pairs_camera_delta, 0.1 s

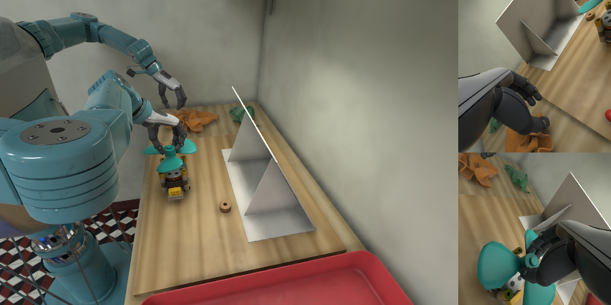R -174 -14 642, 1 82 57, 78 -36 51, 25, tips 15 26 124, 24 65 125, 7 66 125. L -225 -189 891, -1 80 60, -98 -12 15, 32, tips 15 -23 124, 24 -70 125, 6 -70 125. Base. Camera 547, 1 -80 -60

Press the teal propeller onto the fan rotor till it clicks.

R: position x=-1 y=+6 z=+5 rotation rx=+0.0 ry=+0.3 rz=+0.1 grip=-15 thumb thumb_x=+1 thumb_y=+13 thumb_z=-3 index index_x=-1 index_y=-7 index_z=-1 middle middle_x=-1 middle_y=-6 middle_z=-2 | L: grip=+1 thumb thumb_x=+0 thumb_y=-1 thumb_z=+0 index index_x=+0 index_y=+0 index_z=+0 middle middle_x=+0 middle_y=+0 middle_z=+0
